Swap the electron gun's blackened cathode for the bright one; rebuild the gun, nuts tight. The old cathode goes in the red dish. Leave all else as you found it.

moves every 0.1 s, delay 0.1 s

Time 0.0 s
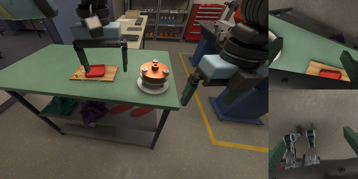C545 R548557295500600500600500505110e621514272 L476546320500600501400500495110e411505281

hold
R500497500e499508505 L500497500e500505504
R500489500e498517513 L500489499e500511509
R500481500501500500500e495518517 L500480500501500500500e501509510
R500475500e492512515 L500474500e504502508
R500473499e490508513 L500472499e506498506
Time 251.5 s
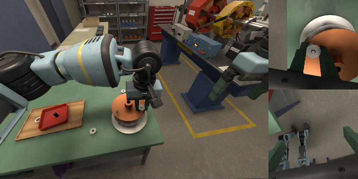C545 R572558301500600500600500505110e634532265 L506585310500600501400500501025e430537298

L500500501500555500500
L500500501500555500500
L500500501500554500500
L500500501500545500500
L501500501500533500510
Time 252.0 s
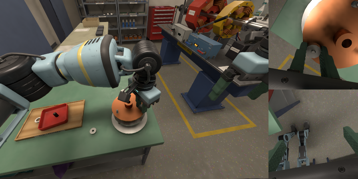C545 R572558301500600500600500505110e634532265 L506585310500600501448499585025e430539298

L501500500500519500500
hold
L500500500
hold
hold
L500500500500479500500
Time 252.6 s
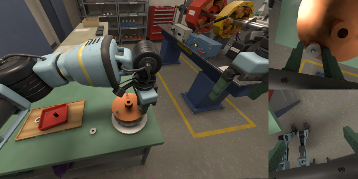C545 R572558301500600500600500505110e634532265 L506585310500600501469499595035e431539298

L500500500500458500500
L500500500500450500500
L500500500500449500500e500496500
L500500500500449500500
L500500500500449500500
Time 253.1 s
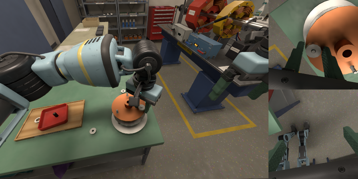C545 R572558301500600500600500505110e634532265 L506584310500600501411499546035e431538298

L500500500500449500500
L500500500500449500500
L500500500500449500500e499494499
L500500500500449500500
L500500500500449500500
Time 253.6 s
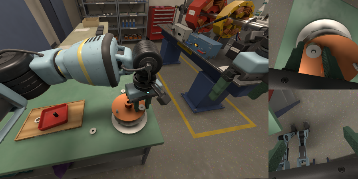C545 R572558301500600500600500505110e634532265 L506585310500600501411500455035e430536298

L499501500500449500500
L500499500500450500500
L500499500500450500500
L500500500500449500500e498493499
L500500500500449499500
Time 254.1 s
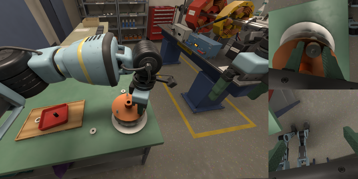C545 R572558301500600500600500505110e634532265 L506585310499600501484501401035e430535298

L500500500500449500500
L500500500500449500500
L500500500500449500500
L500500500500451500500
L500500500500459500500
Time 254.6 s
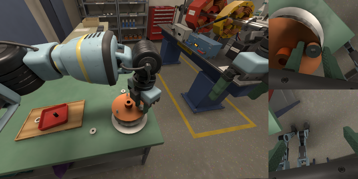C545 R572558301500600500600500505110e634532265 L506584310500600501571501430035e430532297

L500500500500469500500
L500500500500483500500
hold
hold
L500500500500500500465
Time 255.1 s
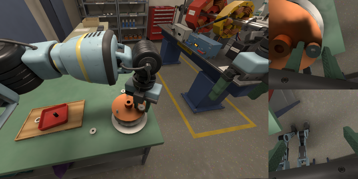C545 R572558301500600500600500505110e634532265 L506584310500600501592500461035e430530297

hold
hold
hold
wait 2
L500500500500522500500
L500500500500544500500
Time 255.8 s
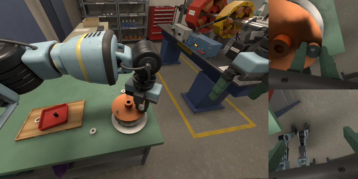C545 R572558301500600500600500505110e634532265 L506584310500600501592500461025e430530297

L500500500500552500500e499501500
L500500500500553500500
L500500500500553500500
L500500500500552500500
L500500500500553500500
